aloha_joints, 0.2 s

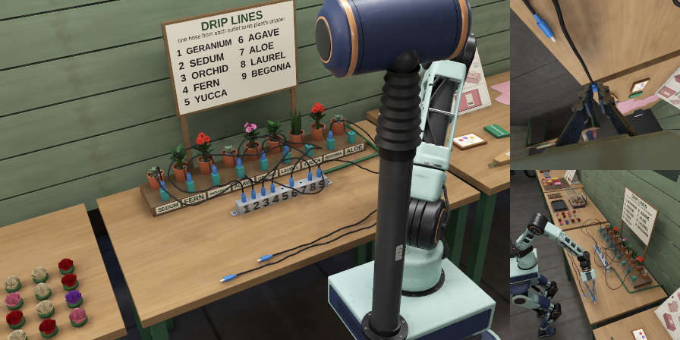R joints 52 36 27 113 -87 46 -48, 432 -400 105, 5 -64 -76, 100 -1 7, 12. Torso joints 330. Base. Camera -688 583 984, 81 -28 -52, -37 -93 -8
[0.901, 0.621, 0.473, 1.979, -1.518, 0.808, -0.835, 0.09, 0.330, 0.000, 0.000, 0.000]

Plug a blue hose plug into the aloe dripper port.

[0.987, 0.579, 0.590, 1.827, -1.183, 0.825, -1.059, 0.00, 0.329, 0.000, 0.000, 0.000]
